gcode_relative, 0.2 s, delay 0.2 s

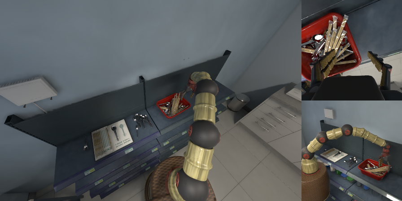R 714 -357 154, 0 1 -100, -2 -100 -1, 110. Base. Camera 59 171 957, 65 -13 -75, -20 -98 0

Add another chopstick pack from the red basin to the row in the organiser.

G91 G1 X-21.5 Y33.0 Z-0.9 A0.3 B1.5 C-10.3 S69.7
